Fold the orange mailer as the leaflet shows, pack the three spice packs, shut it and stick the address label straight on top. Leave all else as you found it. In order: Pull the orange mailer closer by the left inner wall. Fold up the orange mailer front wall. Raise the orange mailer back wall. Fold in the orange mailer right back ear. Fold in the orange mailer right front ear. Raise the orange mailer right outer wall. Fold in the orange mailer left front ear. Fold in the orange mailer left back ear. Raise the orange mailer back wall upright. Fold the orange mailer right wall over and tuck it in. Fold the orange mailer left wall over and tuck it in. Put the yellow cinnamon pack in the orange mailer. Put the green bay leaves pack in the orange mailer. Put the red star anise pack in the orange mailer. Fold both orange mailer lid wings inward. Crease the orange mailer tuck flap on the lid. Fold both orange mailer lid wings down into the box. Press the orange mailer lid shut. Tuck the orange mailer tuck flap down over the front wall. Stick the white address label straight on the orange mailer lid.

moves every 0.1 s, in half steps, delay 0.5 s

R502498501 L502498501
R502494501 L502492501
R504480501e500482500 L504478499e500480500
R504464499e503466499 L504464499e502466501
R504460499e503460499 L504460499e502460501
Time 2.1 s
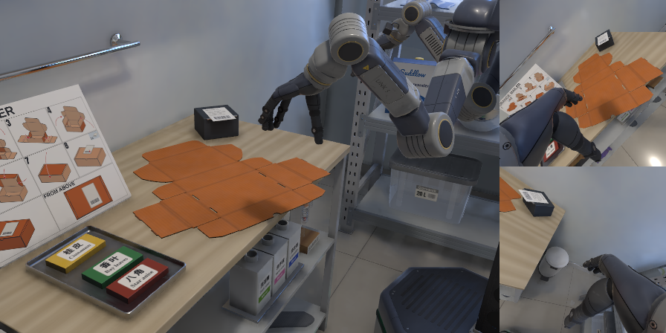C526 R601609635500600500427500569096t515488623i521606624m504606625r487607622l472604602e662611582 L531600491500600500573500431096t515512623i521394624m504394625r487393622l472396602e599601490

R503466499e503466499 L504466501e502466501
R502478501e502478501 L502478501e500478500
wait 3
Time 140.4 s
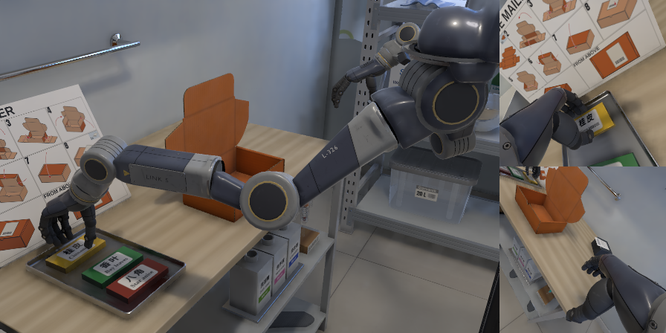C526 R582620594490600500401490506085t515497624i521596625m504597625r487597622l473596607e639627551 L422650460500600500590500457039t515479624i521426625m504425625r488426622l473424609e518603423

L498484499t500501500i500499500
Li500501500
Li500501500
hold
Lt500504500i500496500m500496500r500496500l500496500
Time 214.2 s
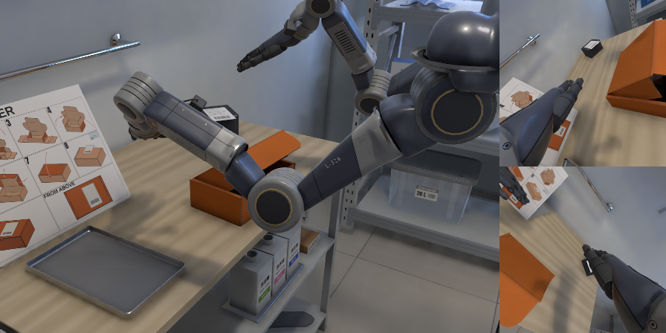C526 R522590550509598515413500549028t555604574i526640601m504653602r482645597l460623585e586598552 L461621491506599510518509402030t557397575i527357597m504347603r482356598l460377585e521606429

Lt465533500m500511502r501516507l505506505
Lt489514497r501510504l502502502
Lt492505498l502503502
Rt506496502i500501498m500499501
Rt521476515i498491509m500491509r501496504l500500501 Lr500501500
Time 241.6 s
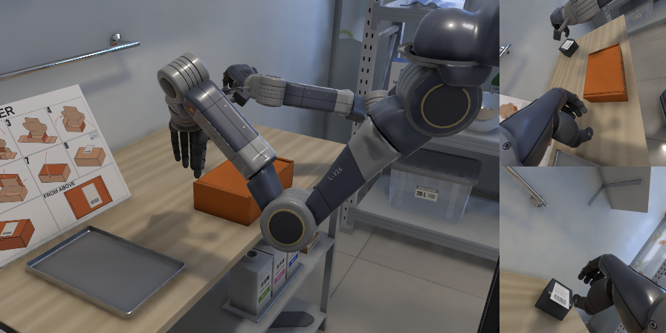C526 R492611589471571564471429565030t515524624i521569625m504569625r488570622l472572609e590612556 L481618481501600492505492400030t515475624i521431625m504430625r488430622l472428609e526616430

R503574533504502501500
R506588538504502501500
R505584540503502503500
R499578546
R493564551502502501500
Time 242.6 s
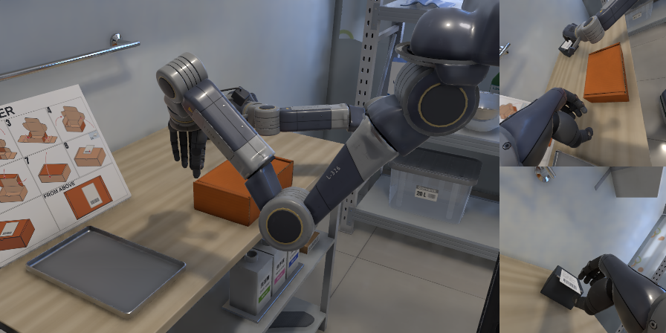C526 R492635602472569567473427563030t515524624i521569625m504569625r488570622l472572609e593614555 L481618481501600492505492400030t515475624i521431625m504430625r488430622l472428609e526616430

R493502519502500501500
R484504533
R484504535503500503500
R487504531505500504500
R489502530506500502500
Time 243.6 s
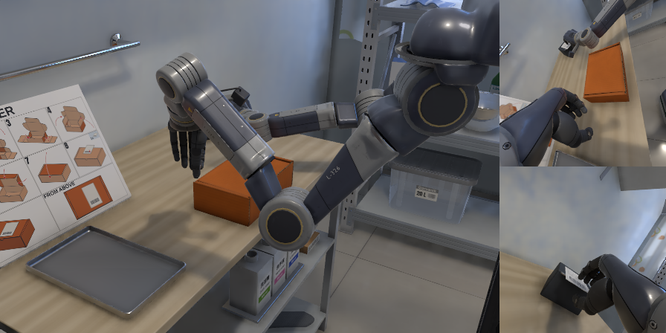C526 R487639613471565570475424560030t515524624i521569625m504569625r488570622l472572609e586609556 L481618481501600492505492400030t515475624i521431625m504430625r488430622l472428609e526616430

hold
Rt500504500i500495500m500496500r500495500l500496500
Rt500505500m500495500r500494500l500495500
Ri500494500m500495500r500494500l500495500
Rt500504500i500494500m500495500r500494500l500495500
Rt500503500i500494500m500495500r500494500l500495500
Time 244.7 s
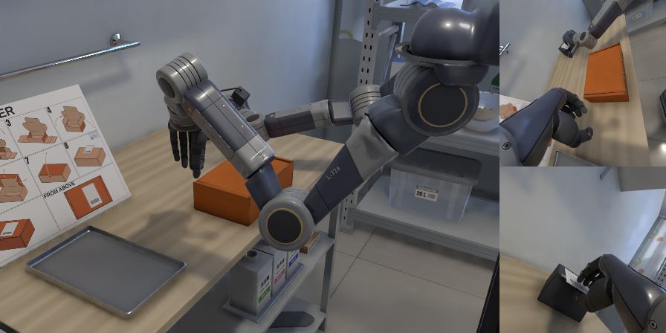C526 R486640616471564571476423559017t515530624i521561626m504562626r488561622l472565609e584608556 L481618481501600492505492400030t515475624i521431625m504430625r488430622l472428609e526616430

Rt500504499i500497499m500499499r500496500l501493500
Rt501508497i499496498m501498498
Rt501510496i499495498m501497498r500499500l500496500
Rm500499499r500498499
R502500501i500495499m500498500r500497498l500498500
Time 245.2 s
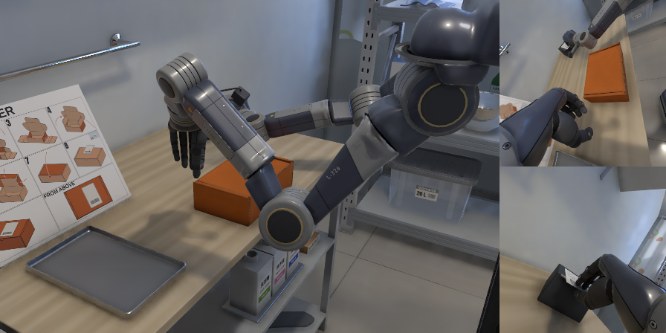C526 R486639616471564571476423559005t515534625i521553626m504555626r488551621l472556609e584608556 L481618481501600492505492400030t515475624i521431625m504430625r488430622l472428609e526616430

R501492503501500503500t501508498l500499500
R501480503
R501474504502500501500
R501470503504500501500m500499499r501498499
R502468501
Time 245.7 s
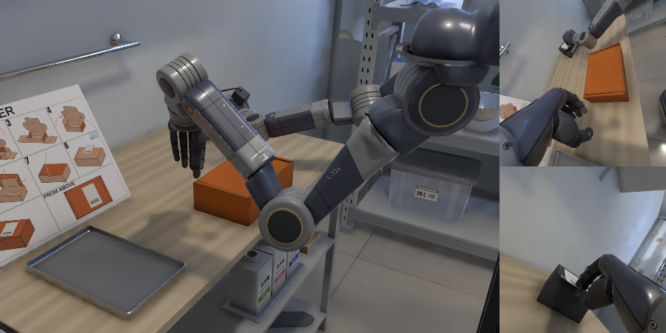C526 R486639616471563571475423559002t515536623i521552625m504554625r487551622l472550609e584608556 L481618481501600492505492400030t515475624i521431625m504430625r488430622l472428609e526616430

R502468501503500503500i500495498r500501500
R502466501507500505500t500504499e500490511
R502466501508500503500m500497499
R503460497t501505498
R505454493502500501500
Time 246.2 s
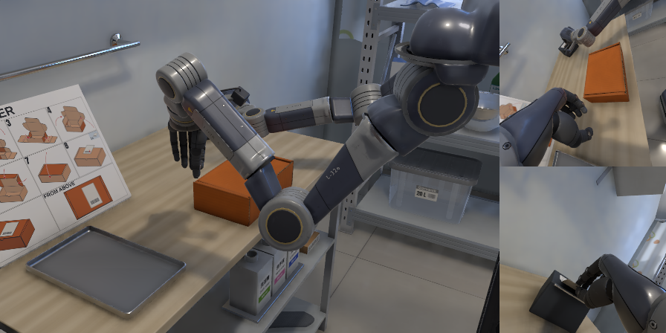C526 R486632617470561573476421557000t515539623i521551625m504552624r488548620l472549609e585607557 L481618481501600492505492400030t515475624i521431625m504430625r488430622l472428609e526616430

R507448492
R506444489
R507438487
R508436488
R507460492
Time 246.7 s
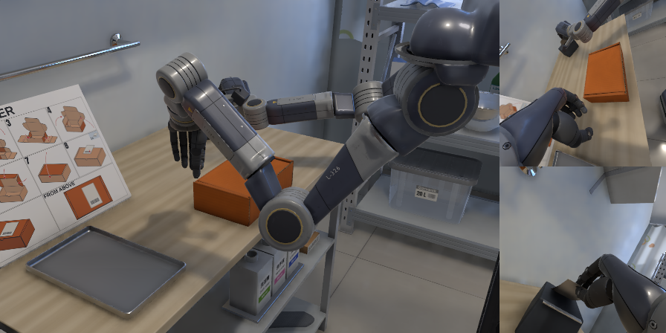C526 R486623617469558575478418553000t515539623i522550625m504552625r488549621l472549609e586606560 L481618481501600492505492400030t515475624i521431625m504430625r488430622l472428609e526616430

R503486497
hold
R503500499
R505500491500498500500
R515498458500490500500
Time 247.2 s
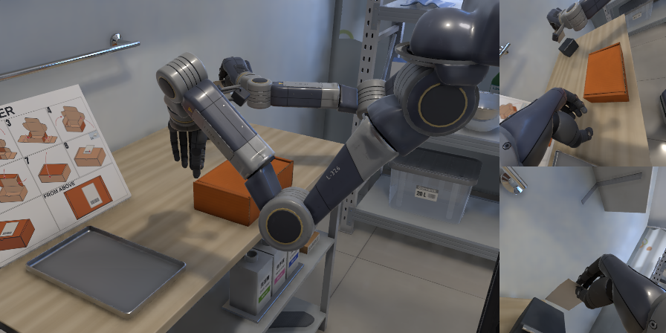C526 R487607614469558576478418553000t515539623i522550625m504552624r488549621l472549609e589606562 L481618481501600492505492400030t515475624i521431625m504430625r488430622l472428609e526616430

R524496424502482501500e541532497
R530496409501478503500e547536493
R529498406500478500500e543534487
R527498406500478500500e539532484
R527498406500478500500e536530483
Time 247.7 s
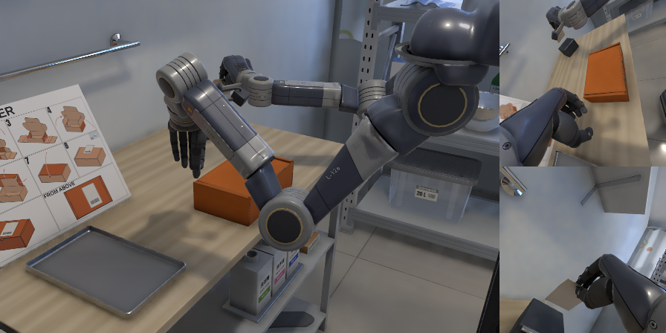C526 R488607610466558574476418552000t515539623i522550625m504552624r488549621l472549609e591608562 L480618481501600492505492400030t515475624i521431625m504430625r488430622l472428609e526616430

R529498406500478500500e534528480
R528498408500478500500e533526480
R528498408500478500500e529524478
R528498408500478500500e528522476
R528498408500480500500t500505499m500497499e526518475
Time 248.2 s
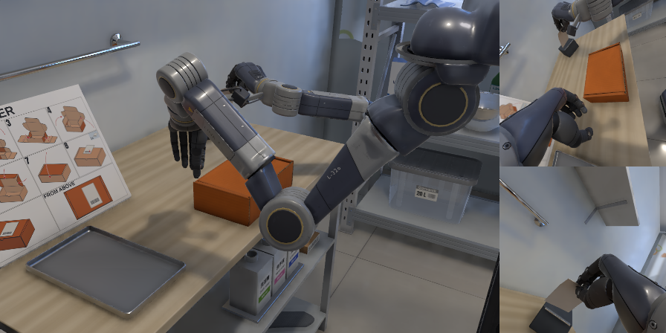C526 R495607584451557566466418546000t515539623i522550625m504552624r488549621l472549609e604618558 L481618481501600492505492400030t515475624i521431625m504430625r488430622l472428609e526616430

R528498408500480500500e523516476
R528498408500478500500e523516476
R528498408500478500500e521516478
R527500410500478500500e518514479
R525506417500480500500m501496498e520510479
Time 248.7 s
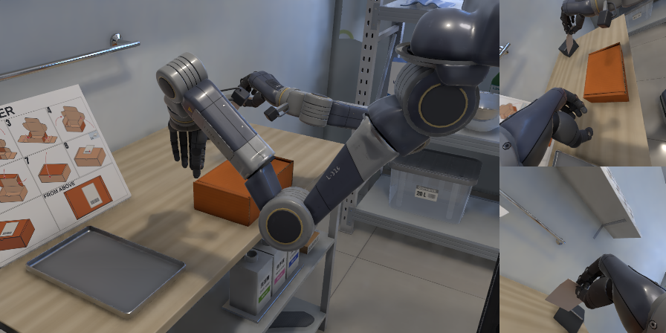C526 R502606558439557555457418538000t515539623i522550625m504551625r488549621l472549609e613624552 L481618481501600492505492400030t515475624i521431625m504430625r488430622l472428609e526616430

R515530446500486500500e523508483
R506548477e525506488
R502536494
R501512498
hold
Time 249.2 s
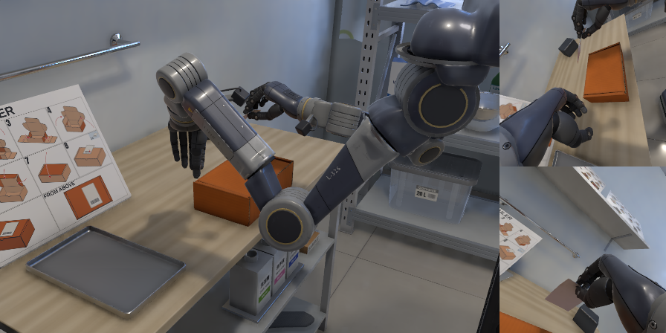C526 R508607532429557541450418529000t515539623i522550625m504551625r488549621l472549609e619629545 L481618481501600492505492400030t515475624i521431625m504430625r488430622l472428609e526616430

hold
R497516501501504504500
R493532502503508510500
R498536499505508510500
R504532495504506508500 L504500506500502500500
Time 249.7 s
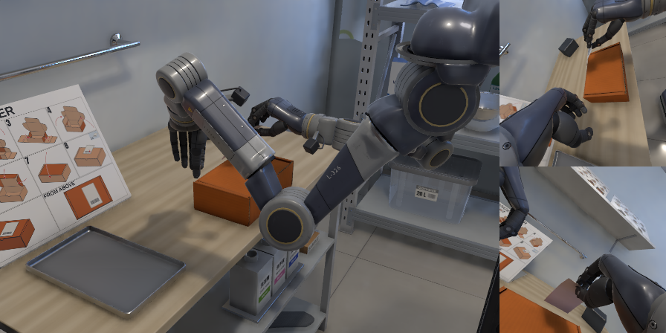C526 R509614529428557539450418527000t515539623i522550625m505551625r488549621l472549609e622629543 L481618481501600492505492400030t515475624i521431625m504430625r488430622l472428609e526616430

R513528494 L517506542502508501500
R518524491498502499500 L530512578502516501500
R522522493497500497500 L535516593503520499500
R520522492498500495500 L535516595504520499500
R518522491498500493500 L535516595504518501500
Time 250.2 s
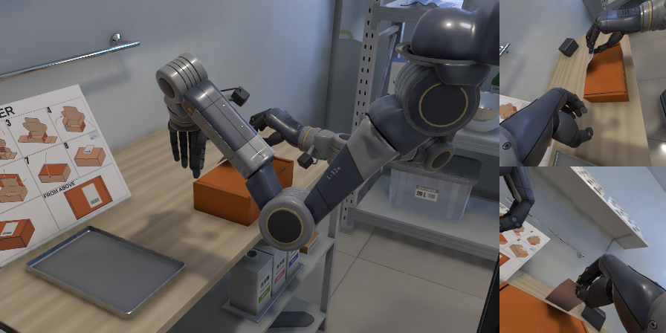C526 R508620529427552544456414528000t515539623i522550625m505551625r488549621l472549609e622630542 L481618481501600492505492400030t515475624i521431625m504430625r488430622l472428609e526616430

R516524491496500492500 L535516593504518501500
R515522495494500492500 L535516593506520500500
R513522494493500489500 L533516592506520500500
R510522495492500487500 L533516592504520499500
R508520496493500485500 L531516587504518499500
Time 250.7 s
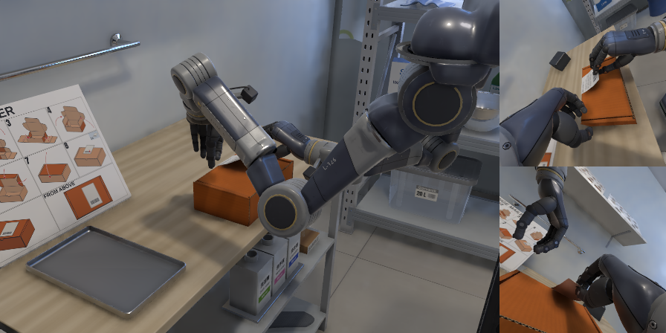C526 R512628526429554544454416529000t515539623i522550625m505551624r488549621l472549609e626630541 L489622506500600494488494401030t515475624i521431625m504430625r488430622l472428609e526614440

R505510498495500490500 L519508553504510501500
L507502515
hold
Rt501507498i499497499
hold
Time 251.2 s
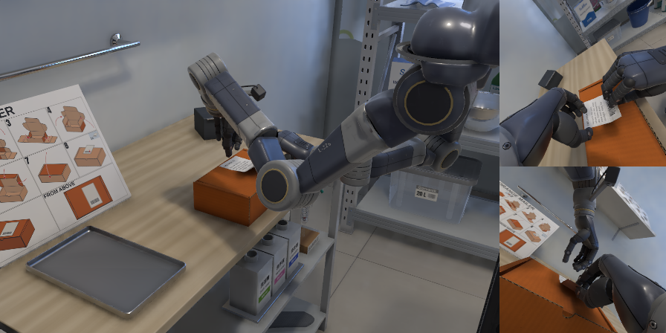C526 R515635525435565540445424535000t515538623i522550625m505550624r488549621l472549609e627630541 L498627532500600498469498405030t515475624i521431625m504430625r488430622l472428609e526609453

R503500499
L502510501
L501530504500502500500
L500540506
L501534504
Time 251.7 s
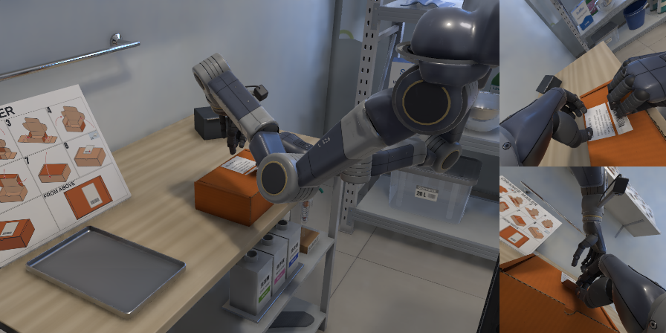C526 R515635525436566540444425535000t515538624i521550625m505550624r487550621l472549609e627630541 L499628534499600499468498405030t515475624i521431625m504430625r488430622l472428609e526609454

L502526501
L501524498
L501518498
hold
hold
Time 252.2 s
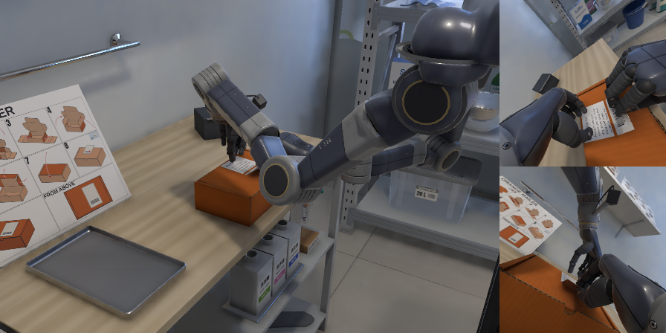C526 R515635525436566540444425535000t515538624i521550625m505550624r487550621l472549609e627630541 L499634535500600498467498406030t515475624i521431625m504430625r488430622l472428609e527610454

Rt500504499i500498500m500498499 Lm499499501
Rt500499500i500499500m500499500r500499500 Li500499501
Rt500498500i500502500m500502500r500502500l500502500
Rt500497500i500504500m500503500r500503500l500503500
Rt500497500i500507501m500505500r500505500l500504500 Lm500498501
Rt500495500i500512500m500508500r500508500l500509500 Li500498501
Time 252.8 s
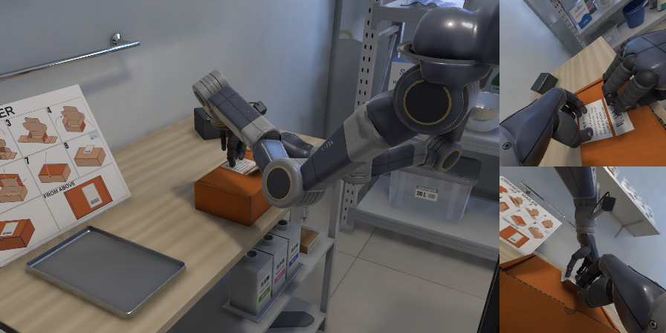C526 R516635525436566540444425535000t515538624i521550625m505550624r487550621l472549609e627630541 L499637536499600499467499406029t515476624i521431625m504431625r488430622l472428609e528611453

Rt500495500m500507501r500508500l500511500
Rt500495500i501510500m500505501r500506501
Ri500504500l500505500 L501516496m500497502
Rt499497500i500501500m499501500 Lt499500500i500497501
R501498498m499501500
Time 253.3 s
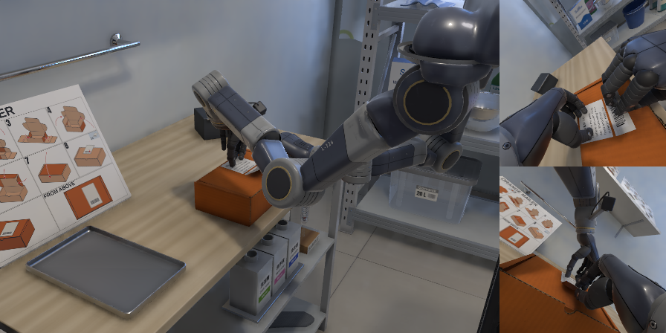C526 R516635525436566540444425535002t515534624i521549625m505553624r487553621l472552609e627630541 L499637536500600500467500406029t515476624i521432625m504432625r488430622l472428609e528611453

R500496500
R500494500 Li500496500
R502494501 Lm500496501
R505494498
R513494494t500501500
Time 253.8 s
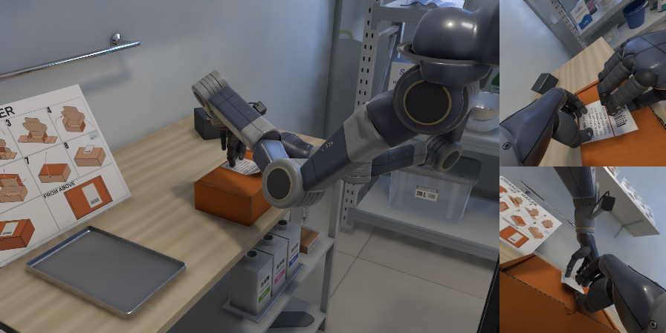C526 R515635525436566540444425535017t515529624i521561625m504561625r487561622l472564609e627630541 L499637536500600500467500406029t515476624i521432626m504432625r488430622l472428609e528611453

R516492491 Lm500496502
R518490490t499502500
R519490488
R515494493t500503500
R513496494t500503500 Li500498501
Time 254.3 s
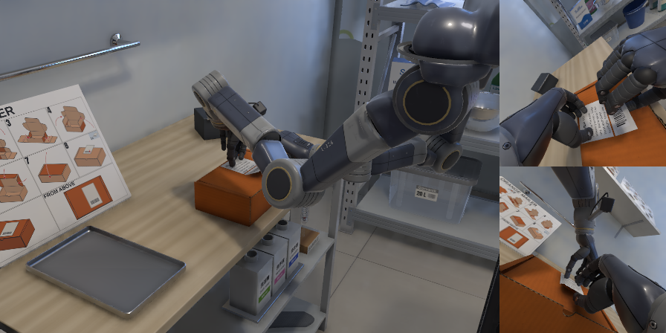C526 R516634525436566540444425535019t515527624i521561625m504561625r487561622l472564609e627630541 L499637536499600500467500406029t515475624i521431625m504431625r488430622l472428609e528611453

R513494494
R510496495
Rt500501500
R502500501
hold
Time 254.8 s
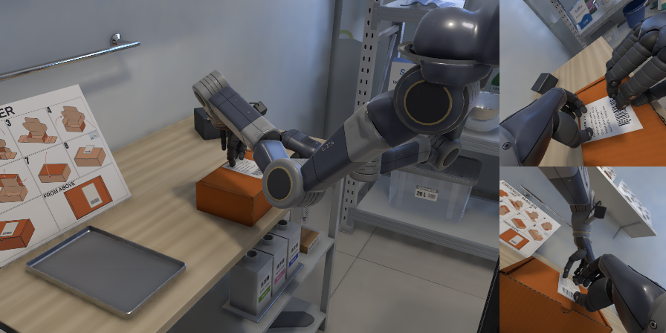C526 R520632522436566540444425535016t515530624i521561625m504561625r487561622l472564609e627630543 L499637536499600500467500405030t515476624i521430625m504431625r488430622l472428609e528611453

Lm500495502
Li500498501
hold
R498500499
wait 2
Lt500501500
hold
R503502499 Li500498500
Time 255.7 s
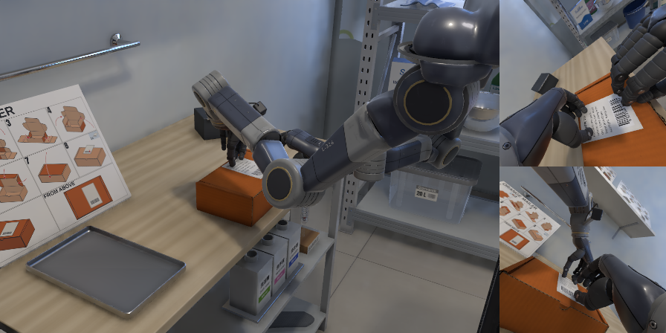C526 R522632521436566540444425535014t515532624i521561625m504561625r487561622l472564609e627629544 L499637536500600500467500405030t515476624i521431626m504431625r488430622l472428609e528611453

R517506495501500498500
R531512490499498496500
R537518485496496494500
R536522481494496492500 Li499499500
R535522478493494489500
R531522477493494489500
R517524487496496492500
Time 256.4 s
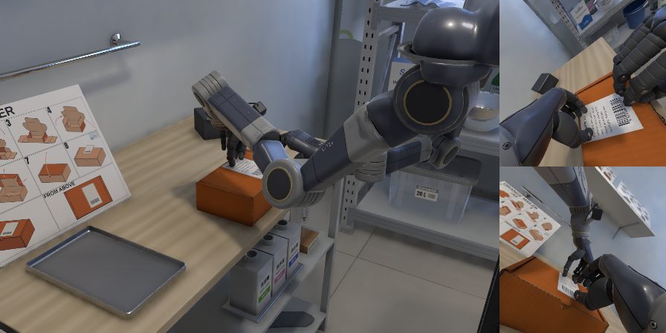C526 R524633520437567540443425535014t515532624i521561625m504561625r487561622l472564609e627628547 L499637536499600500467500406030t515476624i521430625m504431625r488430622l472428609e528611453

R503524497499498496500 Lt500500501i500499501m499495503
R493524502
R490524503
R490524505e505504493
R492522506 L502516494
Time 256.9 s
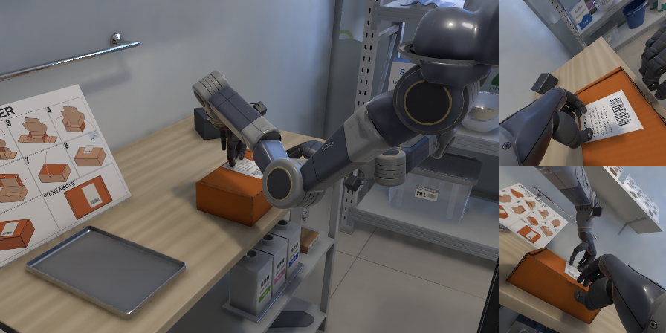C526 R533639515440573533436432536014t515532624i521561625m504561625r487561622l472564609e627625553 L499637536499600500467500406030t515476624i521430625m504431625r488430622l472428609e528611453

R495514502 L514516490t501500499i501499500m500494502
L527516482
L540514478
Rm500503501 L542514477
L540514478m501497502
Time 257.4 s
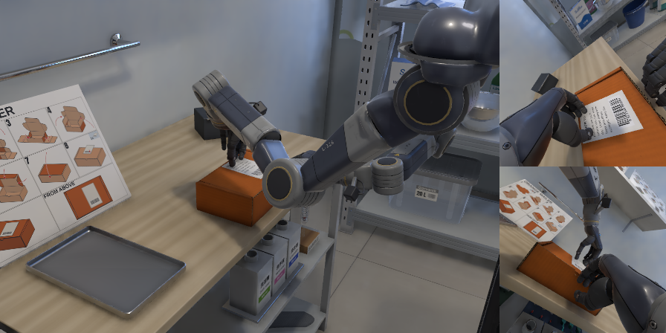C526 R532645515441574532435433535014t515532624i521561625m504561625r487561622l472564609e627626552 L499637536499600500467500406030t515476625i520431626m504431626r488430622l472428609e528611453

L538514477m501498502
Rm501504502 L538514477
L540514478i500501500m501499502
L540514478t499500500
Rm500504501 L536514476
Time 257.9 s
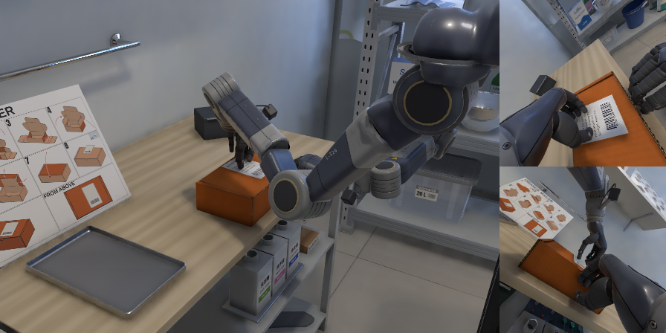C526 R531647516441574532435433535013t515532624i521561625m504560625r487561622l472564609e628626552 L506637532499600501468500405031t515476624i521430626m503428626r488430622l472428609e533617449

L523514483m501497502
Rm500505501 L512512491
hold
Lm501498501
L503510497t500497501i500505500m500503501r500505500l500504500
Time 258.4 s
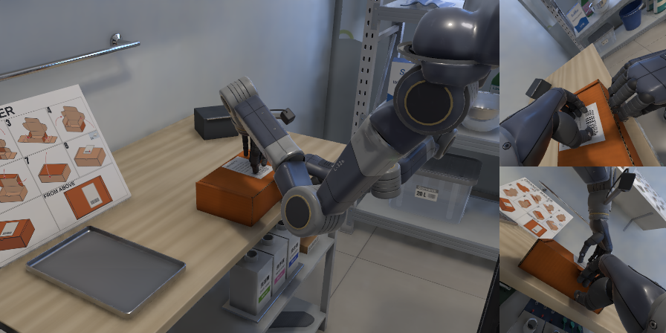C526 R531647516441574532435433536013t515532624i521561625m505560625r487561622l472564609e628626552 L515638527498600501468500405030t515476624i521431626m504431625r488430622l472428609e539622444

Rm499505502 L498496499t500496500i500506500m500505500l500505500
L488484504496500499500t500495500i500506500m500505500r500506500l500505500
Rm499504501 L472482514t500495500i500506500m500506500r500506500l501506500
Rm500502500 L461490520t500496500i500506500m500506500r500506500l501506500
Rm500501500 L455496525t500496500i500506500m500506500r500506500l500505500
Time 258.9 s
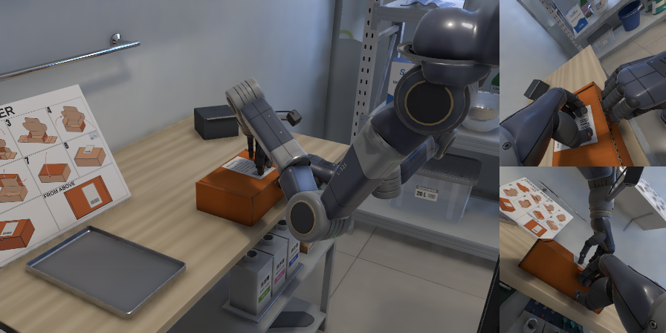C526 R531647516441574532435433536014t515532624i521561625m504560625r487561622l472564609e628626552 L517638526499600500468500405029t515475624i521432626m504431625r488431622l472429609e539623444

Rm500499500 L455496525t500495500m500506500r500505500l500505500
L455498525t500495500
Rm500497499 L459500522t500499499i500501499m500501499
L469508515t500495499i500503499m500502499
L485516507t500498500i499500500m499500500
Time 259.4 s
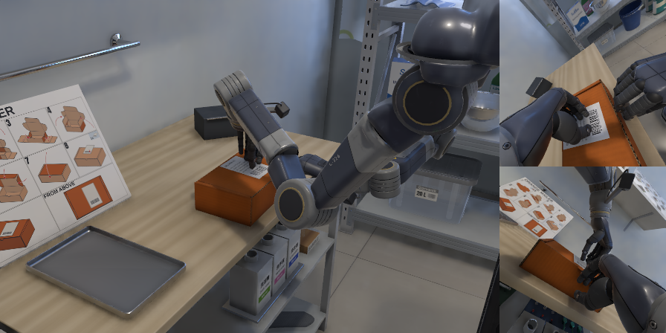C526 R531647516441574532435433536016t515532624i521561625m504565626r487561622l472564609e628626552 L510635529500600498468498405013t515469624i521441626m504440626r488440622l473438609e534618448

L505516498i500499500
L522512486m500499500
L534512480
L540512478i500499501m500498501
L540512476m500498501
